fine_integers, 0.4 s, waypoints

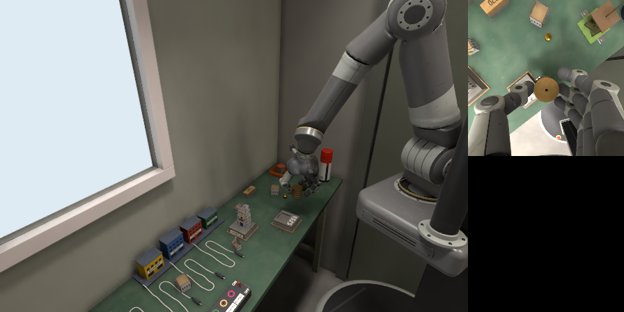R 414 155 801, 27 -12 -96, -29 -96 3, 40, tips 0 -32 176, 30 28 178, 0 31 178, -30 28 178. Camera -240 778 1361, 80 -42 -42, -48 -87 -5
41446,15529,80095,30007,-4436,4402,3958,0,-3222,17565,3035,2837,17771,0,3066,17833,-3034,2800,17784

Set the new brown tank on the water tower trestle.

46790,6881,81879,29504,-6206,4271,2461,0,-3118,17561,3034,2944,17771,0,2696,17766,-3034,2908,17785
